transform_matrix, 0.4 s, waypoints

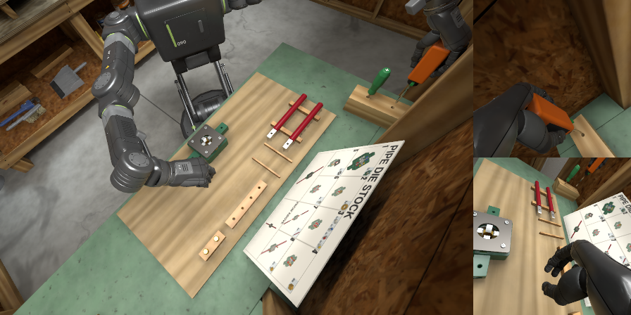R 672 -130 129, 0 0 -100, 1 100 0, 15, tips 15 32 124, 24 62 125, 6 62 125, -10 40 66, -22 39 59. L 658 545 248, 6 -1 -100, -91 -42 -4, 36, tips 17 -21 125, 22 -72 126, 4 -71 125, -12 -68 120, -28 -68 109. Base. Camera 932 -42 742, -41 5 -91, 34 93 -10
right matrix: -1.000 0.007 -0.002 0.672 0.007 1.000 -0.001 -0.130 0.002 -0.001 -1.000 0.129; gripper: 0.015; thumb: 0.015 0.032 0.124; index: 0.024 0.062 0.125; middle: 0.006 0.062 0.125; ring: -0.010 0.040 0.066; little: -0.022 0.039 0.059
left matrix: 0.414 -0.909 0.055 0.658 -0.910 -0.415 -0.014 0.545 0.036 -0.044 -0.998 0.248; gripper: 0.036; thumb: 0.017 -0.021 0.125; index: 0.022 -0.072 0.126; middle: 0.004 -0.071 0.125; ring: -0.012 -0.068 0.120; little: -0.028 -0.068 0.109
base: 0.000 0.000 0.000

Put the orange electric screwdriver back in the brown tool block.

right matrix: -1.000 0.007 -0.003 0.672 0.007 1.000 -0.001 -0.131 0.003 -0.001 -1.000 0.129; thumb: 0.015 0.031 0.124; middle: 0.006 0.061 0.125; ring: -0.010 0.040 0.065; little: -0.021 0.039 0.059
left matrix: 0.415 -0.908 0.059 0.662 -0.909 -0.417 -0.010 0.553 0.033 -0.050 -0.998 0.246; gripper: 0.021; thumb: 0.020 -0.062 0.108; index: 0.021 -0.049 0.119; middle: 0.004 -0.062 0.122; ring: -0.011 -0.062 0.118
